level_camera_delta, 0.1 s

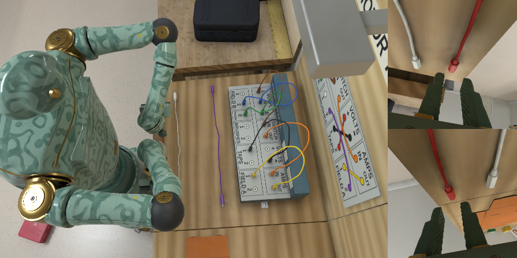R -204 1059 163, 4 71 -70, 100 1 6, 23. L -228 1061 567, -3 71 70, -100 0 -5, 23. Base. Camera 1109, -7 92 39, 100 8 0

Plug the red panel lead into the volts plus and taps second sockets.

R500503498500500500500 L500502502
